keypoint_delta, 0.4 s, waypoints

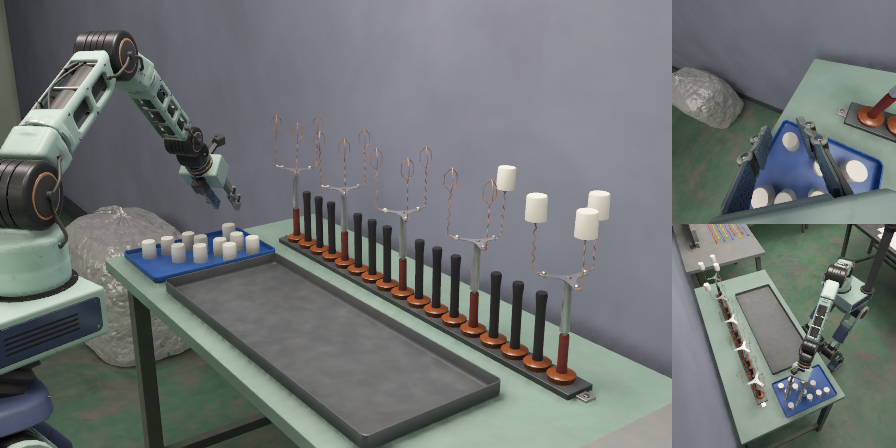R -290 589 1942, 19 72 67, 96 0 -28, 46. Base. Camera 696, -1 32 95, 100 2 0

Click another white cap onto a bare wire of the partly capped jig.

R502562498501500501501500501
